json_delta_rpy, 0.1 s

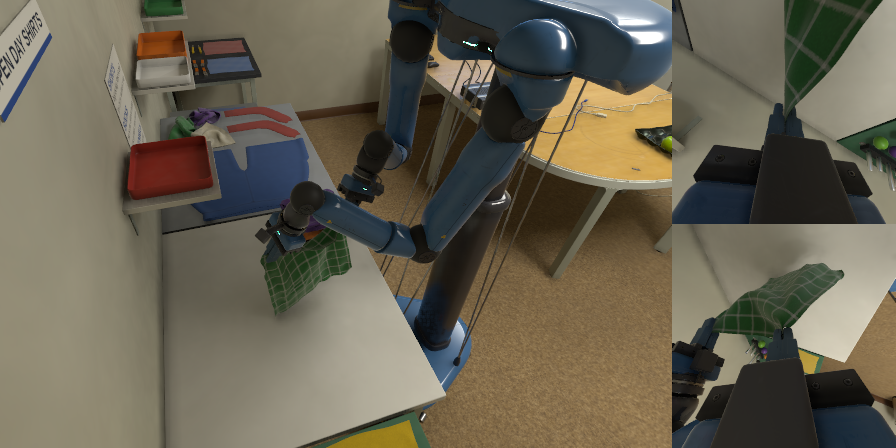R 334 17 299, 47 24 -85, -86 -10 -50, 2. L 547 73 282, 39 -19 -90, -24 92 -30, 6. Base. Camera 621 760 1023, -25 -69 -68, -95 31 3

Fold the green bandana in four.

{"right": {"position": {"x": -1.9, "y": 9.0, "z": -2.3}, "rotation": {"roll": 0.7, "pitch": 0.4, "yaw": -1.3}, "grip": 0.00}, "left": {"position": {"x": 0.3, "y": -4.2, "z": 2.0}, "rotation": {"roll": 0.9, "pitch": -1.6, "yaw": -3.3}, "grip": 0.00}}
